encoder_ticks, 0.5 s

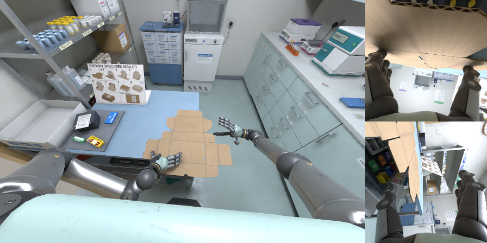R joints 44 28 -82 26 13 86 60, 609 -191 891, 17 98 3, 0 -3 100, 126, tips 0 -75 145, 23 74 147, 0 74 147, -23 74 147. L joints 42 44 -122 123 68 -55 -45, 411 124 860, 74 -18 -65, 15 98 -10, 126, tips 0 88 137, 23 -84 141, 0 -84 141, -23 -84 141. Torso joints 828. Base. Head 5 52. Camera 129 6 1548, 62 5 -79, 8 -100 0
2547,2366,1119,2339,2198,3031,2736,126,0,-75,145,23,74,147,0,74,147,-23,74,147,2530,2553,660,3446,2822,1417,1534,126,0,88,137,23,-84,141,0,-84,141,-23,-84,141,828,0,0,2048,2101,2636

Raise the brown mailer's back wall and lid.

2545,2387,1097,2433,2220,2955,2748,126,0,-75,145,23,74,147,0,74,147,-23,74,147,2525,2553,664,3429,2793,1427,1559,126,0,85,139,23,-83,140,0,-84,141,-23,-84,141,828,0,0,2048,2099,2635
